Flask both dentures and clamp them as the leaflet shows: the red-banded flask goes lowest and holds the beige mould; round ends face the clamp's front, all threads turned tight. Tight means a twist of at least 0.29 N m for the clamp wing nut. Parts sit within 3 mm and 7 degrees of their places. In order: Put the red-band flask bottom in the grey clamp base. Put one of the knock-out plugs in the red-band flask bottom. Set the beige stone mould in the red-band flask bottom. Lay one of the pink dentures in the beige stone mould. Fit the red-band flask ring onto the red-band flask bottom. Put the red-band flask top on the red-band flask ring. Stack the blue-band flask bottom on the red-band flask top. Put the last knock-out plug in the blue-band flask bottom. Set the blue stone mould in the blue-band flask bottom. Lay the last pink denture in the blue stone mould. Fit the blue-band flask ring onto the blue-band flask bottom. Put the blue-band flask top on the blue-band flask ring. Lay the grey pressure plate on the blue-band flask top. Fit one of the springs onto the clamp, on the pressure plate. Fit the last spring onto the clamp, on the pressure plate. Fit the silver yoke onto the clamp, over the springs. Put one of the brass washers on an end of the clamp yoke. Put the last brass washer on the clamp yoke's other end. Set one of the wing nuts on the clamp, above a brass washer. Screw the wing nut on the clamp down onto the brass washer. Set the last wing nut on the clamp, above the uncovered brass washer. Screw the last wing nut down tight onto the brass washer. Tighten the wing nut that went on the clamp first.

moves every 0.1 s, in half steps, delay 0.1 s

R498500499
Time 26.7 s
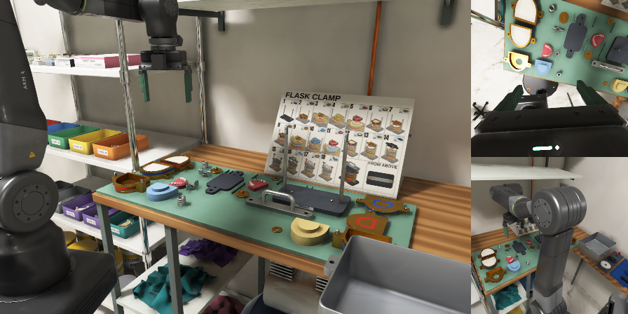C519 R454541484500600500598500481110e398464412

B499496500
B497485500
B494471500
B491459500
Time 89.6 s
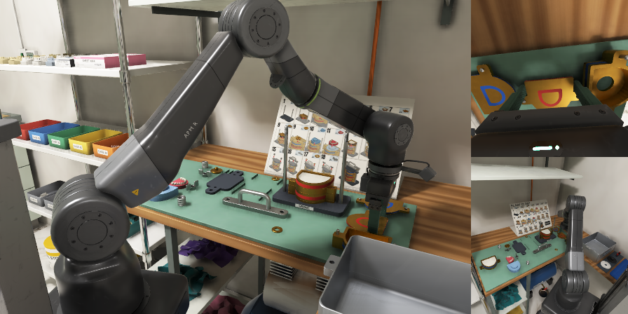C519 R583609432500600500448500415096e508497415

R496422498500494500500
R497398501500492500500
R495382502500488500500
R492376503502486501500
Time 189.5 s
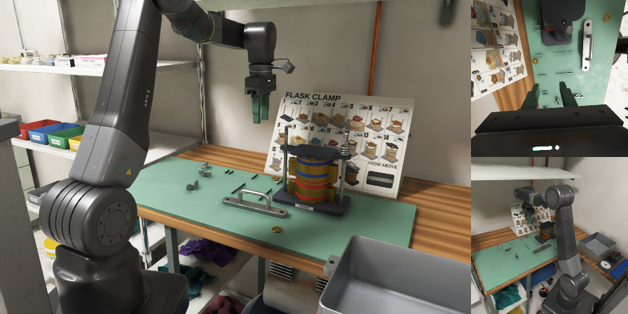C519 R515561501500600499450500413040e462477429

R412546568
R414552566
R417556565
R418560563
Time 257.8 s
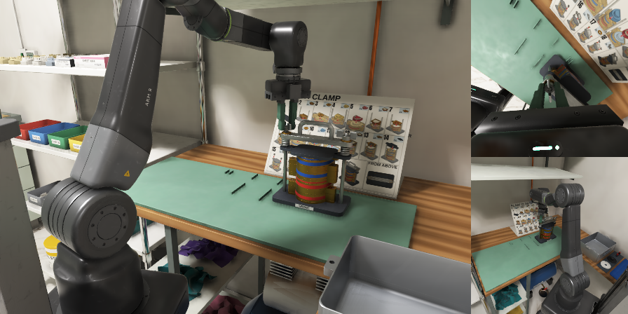C519 R534560478500600500595500531019e467475420

R496502498500548500500
R496502498500594500500
R496502498500610500500
R498502499500602500510
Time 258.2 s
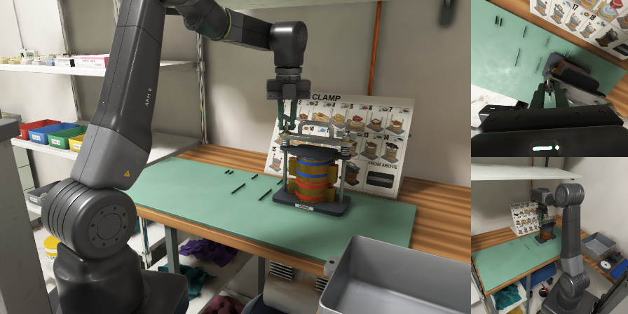C519 R534560478500600500599500487019e467475420

R498502499500564500508
R498502499500524500500
hold
hold
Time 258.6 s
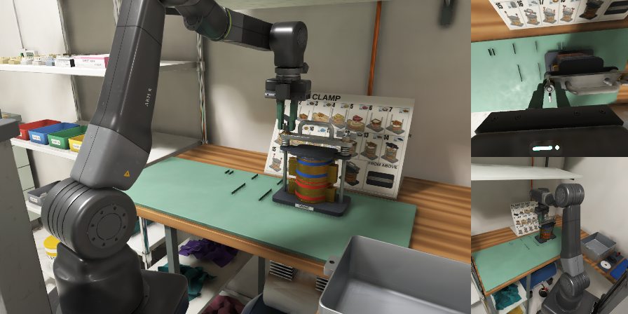C519 R534561478500600500587500450029e467475420

hold
R496496498
R491484501
R488474502501500498519
R491480501
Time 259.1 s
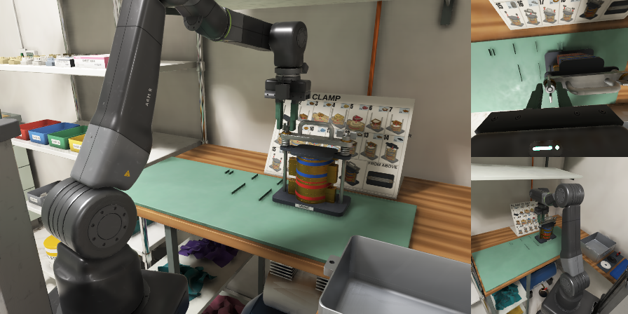C519 R533560478500600500587500450027e467475419

hold
hold
R497498497
R483498484
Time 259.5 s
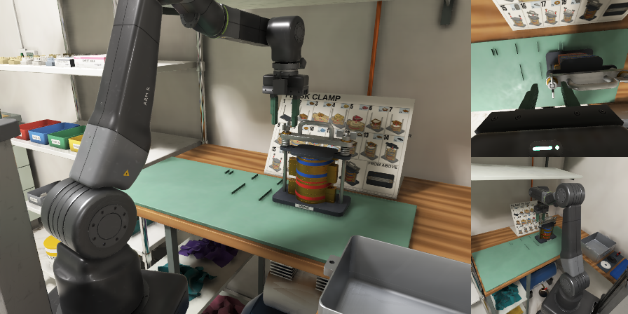C519 R533558479500600500587500450046e466474419

R468498474
R461498480
R458498496
R463500515
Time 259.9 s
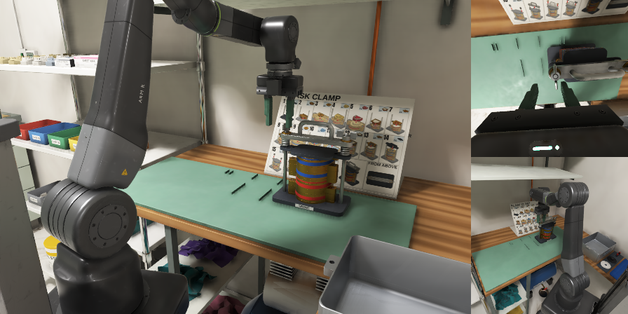C519 R527557475501600500587500450046e462472415

R473498530
R488500540
R503500545
R519500543
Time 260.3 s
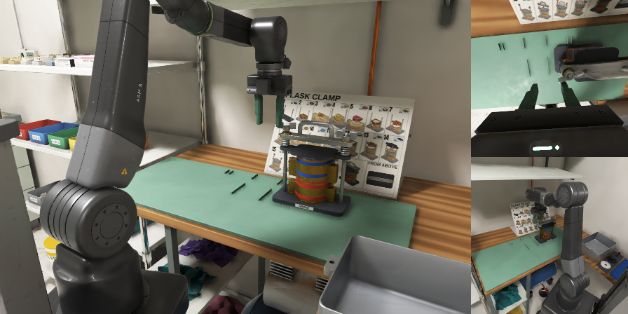C519 R522557480501600500586499450046e460472417

R530500536
R537500520
R539498501
R534498481
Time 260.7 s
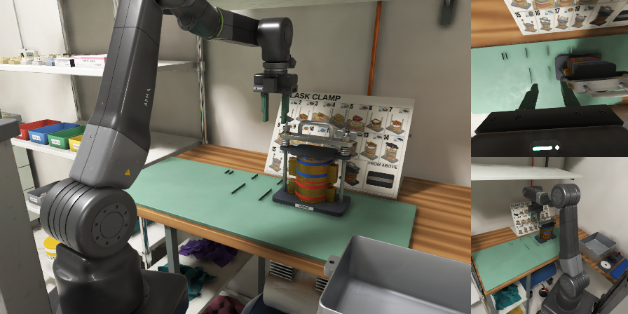C519 R528558488500600500587500450045e465476424

R524498467
R509498456500500500500
R495498450
R478498454
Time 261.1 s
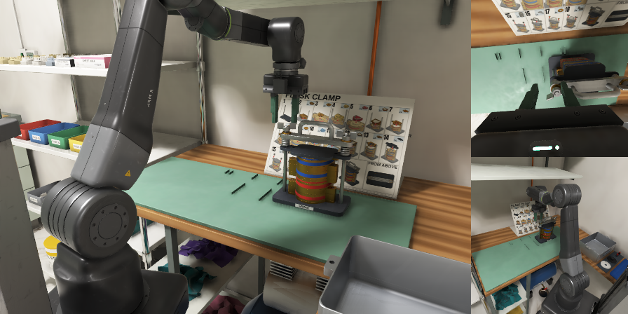C519 R533558482500600500587500450045e467476422

R464500461
R457498478
R457498495
R463500515
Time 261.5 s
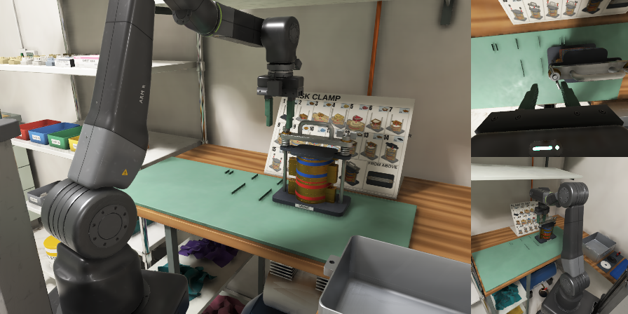C519 R528558475500600500587500450046e462472415

R471500529
R486498540
R503498546
R519500543
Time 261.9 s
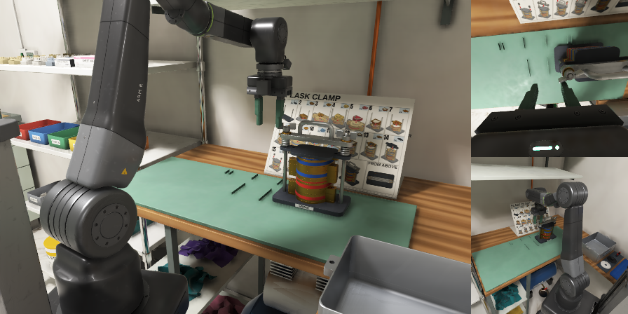C519 R522558480500600500586500450046e460472417

R531500534
R537500520
R540500503
R534498481
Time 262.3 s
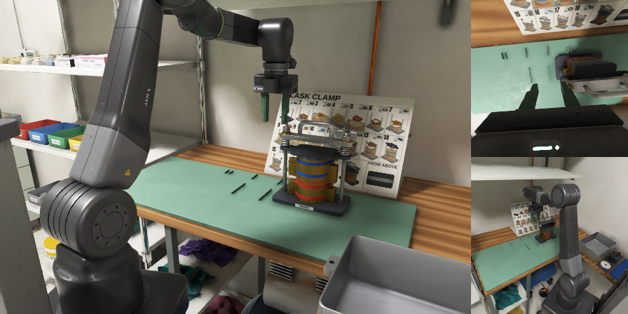C519 R528558488500600499586500450046e465476424

R526498469
R514498476
hold
hold
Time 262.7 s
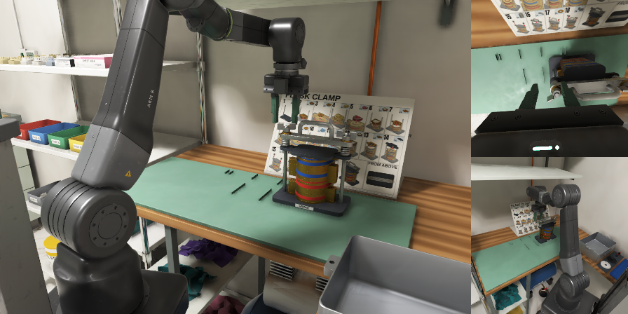C519 R534558484499600500586501450045e468476423

hold
R492498477
R485498457
R474498453
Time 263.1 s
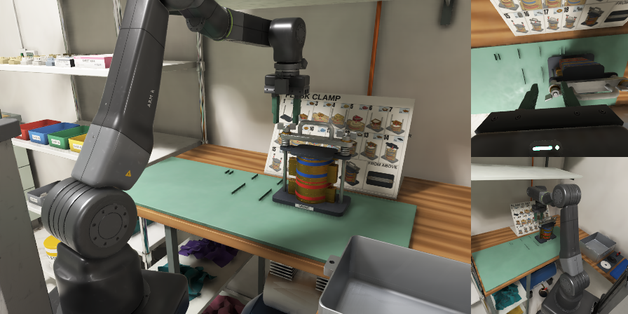C519 R534558482500600500587500450046e467476422

R466498462
R459498479
R456500497
R463500515
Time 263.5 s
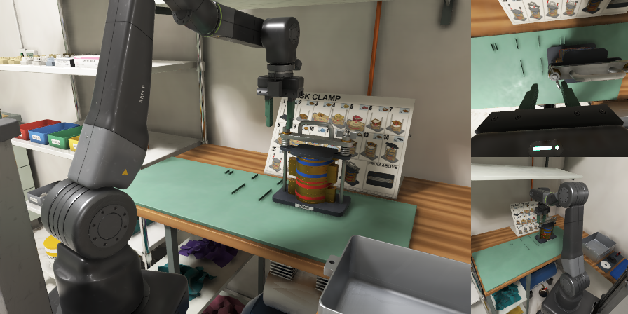C519 R528558475500600500587500450046e462472415

R473498530
R488498540
R503498546
R517500542
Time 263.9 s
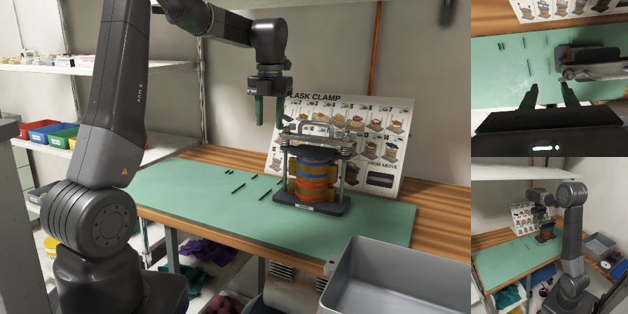C519 R522558480500600500586500450046e461472417

R529500534
R538500518
R540500501
R533498483
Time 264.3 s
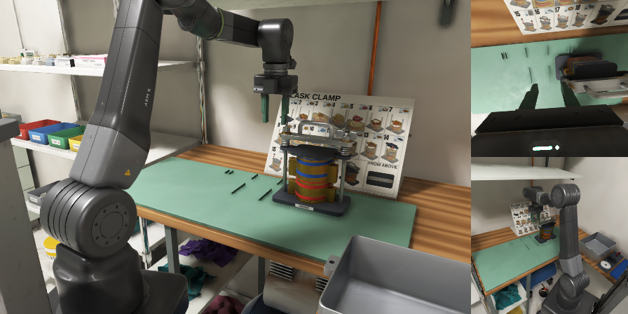C519 R528558488500600499586500450046e465476424

R524498469
R509498456
R495498450
R478498454
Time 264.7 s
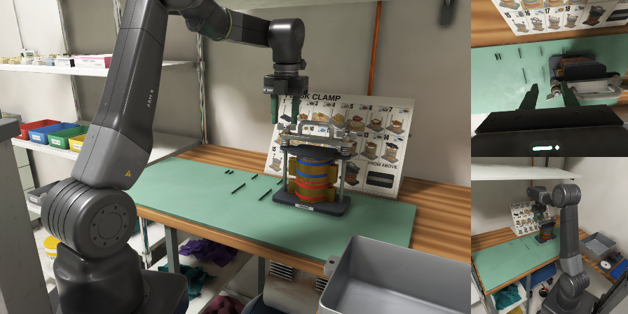C519 R533559483499600500586501450045e467476422

R465498460
R457498478
R457498495
R463500515
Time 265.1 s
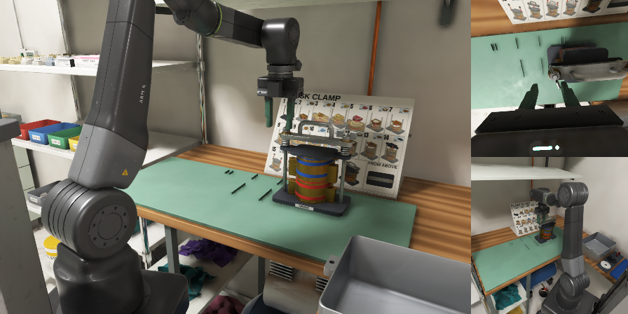C519 R528558475500600500586500450046e462472415

R471500529
R485500541
R503498546
R519500543
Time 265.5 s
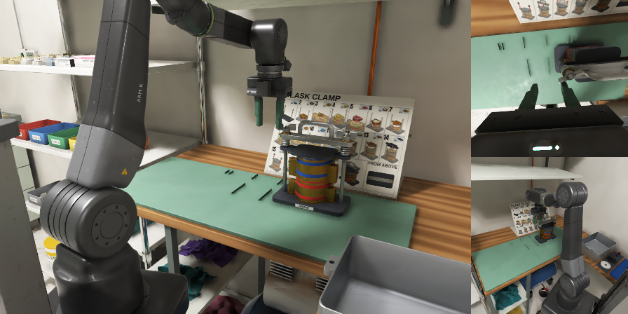C519 R522559480500600500586500450046e461472417

R531500534
R540500519
R540498501
R534498481
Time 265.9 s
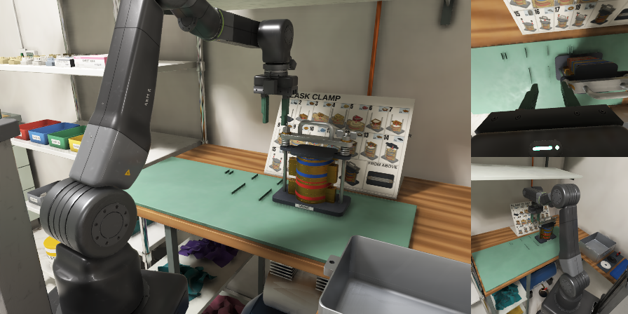C519 R528559488500600499586500450045e466476424

R524498469
R507500457
R492500456
R489498469
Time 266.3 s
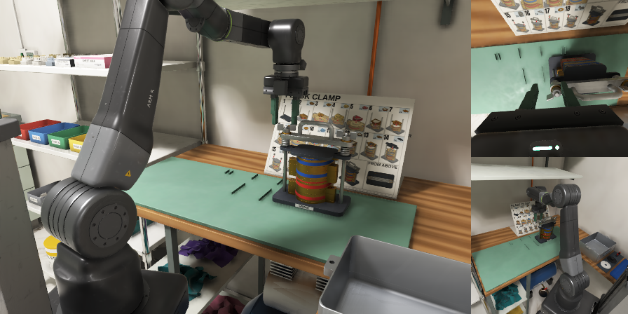C519 R533559483500600500586500450045e467476422

hold
hold
hold
R498498495500486500483
